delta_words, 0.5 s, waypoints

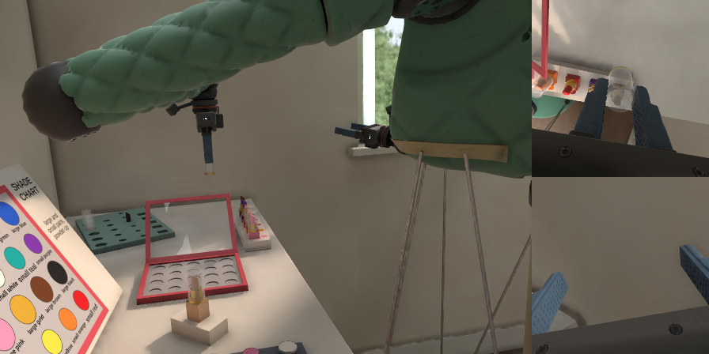R 262 152 1445, -79 -17 58, 59 -1 80, 110. L -162 177 1135, 0 100 0, -18 0 98, 25. Base. Camera 1155, -1 20 98, 100 5 0

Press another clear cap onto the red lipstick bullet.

R right 0 L right 88 down 25 near 56 tipaway 0 close 10 B500500500
